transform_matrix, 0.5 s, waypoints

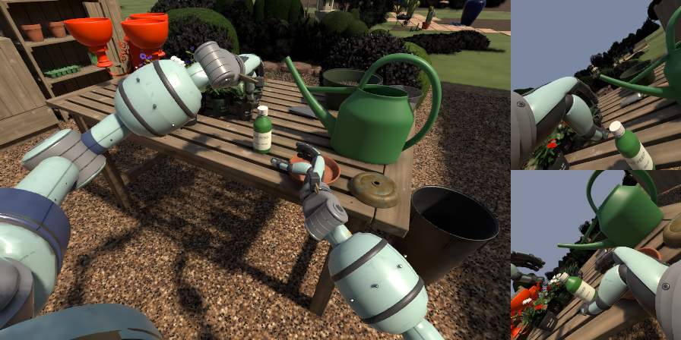R 602 215 853, 35 93 -7, 94 -35 4, 77, tips 15 1 125, 21 93 126, 4 94 125, -12 94 122. L 679 353 976, 53 8 -84, -83 -17 -54, 56, tips 15 -11 125, 21 -82 125, 4 -83 125, -12 -83 122. Camera 122 42 1202, 68 39 -62, 49 -87 -1
right matrix: -0.008 0.938 0.348 0.602 0.080 -0.346 0.935 0.215 0.997 0.036 -0.073 0.853; gripper: 0.077; thumb: 0.015 0.001 0.125; index: 0.021 0.093 0.126; middle: 0.004 0.094 0.125; ring: -0.012 0.094 0.122
left matrix: 0.184 -0.825 0.534 0.679 -0.983 -0.166 0.082 0.353 0.021 -0.540 -0.841 0.976; gripper: 0.056; thumb: 0.015 -0.011 0.125; index: 0.021 -0.082 0.125; middle: 0.004 -0.083 0.125; ring: -0.012 -0.083 0.122

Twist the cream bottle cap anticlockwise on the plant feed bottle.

right matrix: -0.008 0.938 0.348 0.602 0.080 -0.346 0.935 0.216 0.997 0.036 -0.073 0.853; middle: 0.004 0.093 0.125
left matrix: -0.301 -0.917 0.263 0.705 -0.953 0.303 -0.034 0.352 -0.048 -0.260 -0.964 0.952; gripper: 0.057; middle: 0.004 -0.082 0.125
